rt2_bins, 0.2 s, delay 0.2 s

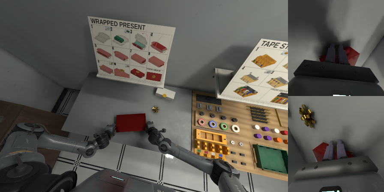R 327 -5 22, 48 24 -85, -75 -39 -53, 13. L 237 279 22, 53 8 -85, 84 11 53, 13. Base. Camera 216 13 890, 37 9 -92, 24 -97 0

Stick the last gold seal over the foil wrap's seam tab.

0 130 127 133 128 126 126 220 132 130 129 128 128 122 220 128 128 128
